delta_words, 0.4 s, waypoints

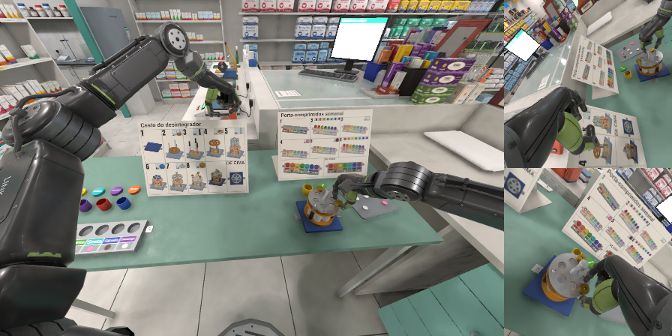R 284 437 342, 0 100 0, -7 0 100, 15, tips 12 25 124, 19 66 126, 7 45 69, -10 41 63, -22 40 56. L -88 230 522, 0 100 0, -87 0 -49, 16, tips 17 -25 107, 17 -69 108, 7 -44 74, -10 -41 66, -21 -39 60. Base. Camera 551, 0 65 76, 100 0 0

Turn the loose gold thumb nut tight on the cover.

R right 0 close 15t492512500i509489499m500500500r500500500l501500499 L right 0 open 1t499500500i500501500m500500499r500500500l500500500 B500500500
